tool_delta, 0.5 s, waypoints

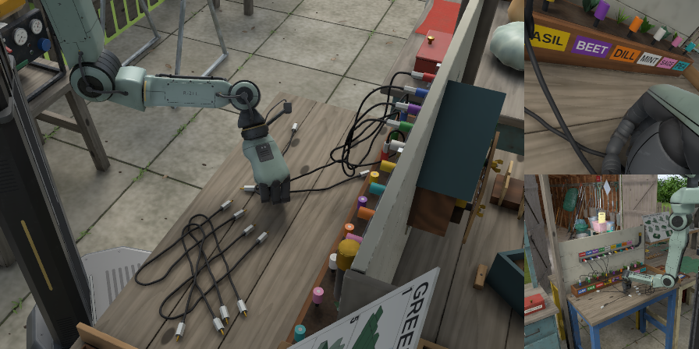R 40 969 972, 9 100 1, 31 -2 -95, 0, tips 23 46 130, 25 62 131, 8 52 86, -13 48 76. Base. Camera 980, 0 68 74, 100 0 0

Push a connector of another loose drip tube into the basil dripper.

R423541461500500500500t505530478i507474477m500500492r500501495 B500500500
